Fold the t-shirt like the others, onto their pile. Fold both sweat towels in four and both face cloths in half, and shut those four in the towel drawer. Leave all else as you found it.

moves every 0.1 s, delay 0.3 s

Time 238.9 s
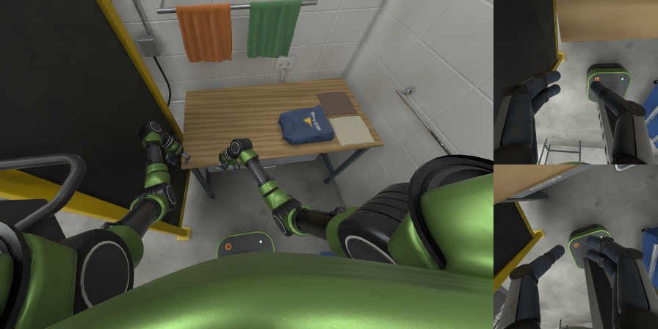C562 R480707349502600499600498491036t500473646i512526646m488525647e541652274 L408704359494599488600506499045t500532646i512469647m488469646e426639286 E492562

R538517523517485489500
R537517521517485489500
R536518520516484489500
R535517519515483488500
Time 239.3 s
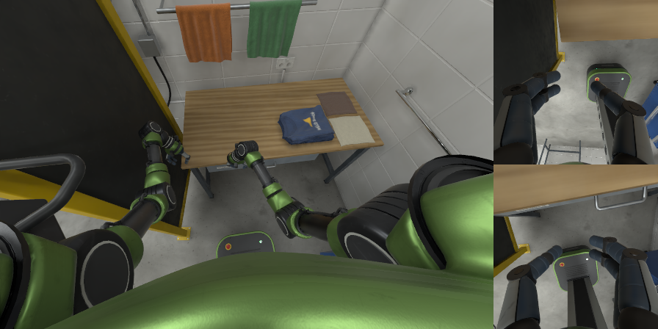C562 R494713359512597521599486508040t500471646i512528646m488528647e544653272 L408704359494599488600506499045t500532646i512469647m488469646e425639286 E492562

R534517517514483488500
R534517514513483487500
R533517513513482487500
R531517511512482487500
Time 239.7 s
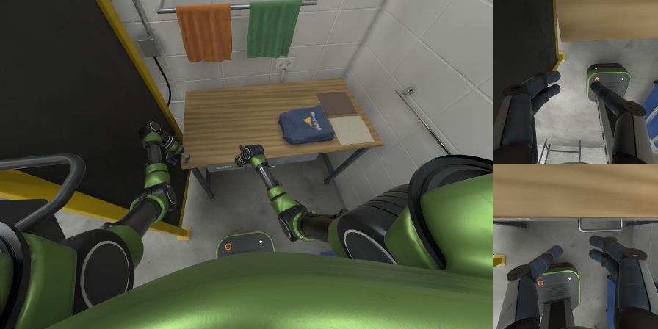C562 R505719366518590539594472522040t500471646i512528646m488528647e546654269 L408704359494599488600506499045t500532646i512469647m488469646e425639286 E492562

R529517509512482488500
R528517506511481488500
R527517505510481487500
R526517504509481487500
